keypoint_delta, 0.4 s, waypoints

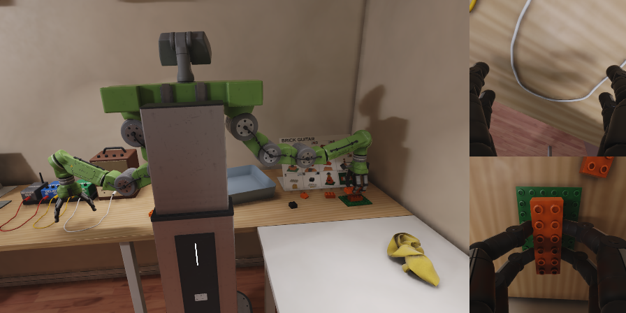R 574 603 1169, -2 100 -1, -16 1 99, 24, tips 19 -20 146, 18 20 146, -18 20 146, -18 -21 146. L -752 608 1041, 0 100 0, 82 0 58, 126, tips 18 74 147, 18 -74 147, -18 -74 147, -18 74 147. Base. Camera 673, -1 33 94, 100 4 0

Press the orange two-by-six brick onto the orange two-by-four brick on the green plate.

R506515502500501517507500488t500533482i500454470m500455470r500546470 L500500500499501500499500500 B500500500
